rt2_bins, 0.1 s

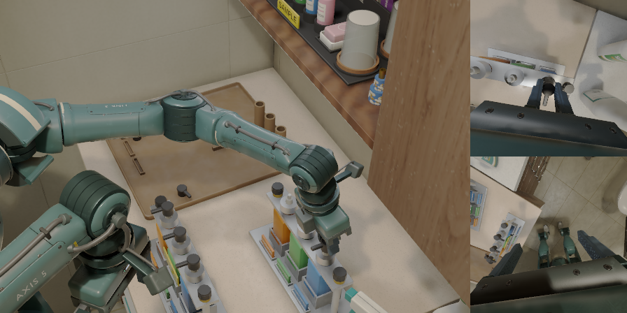R 414 -10 354, 0 0 -100, 0 -100 0, 110. L 604 358 172, 15 15 -98, 74 -67 2, 23. Base. Camera 750 -380 1063, -30 67 -67, 92 39 -2

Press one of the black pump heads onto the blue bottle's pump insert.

0 128 128 128 128 128 128 0 128 128 126 128 128 128 223 128 128 128
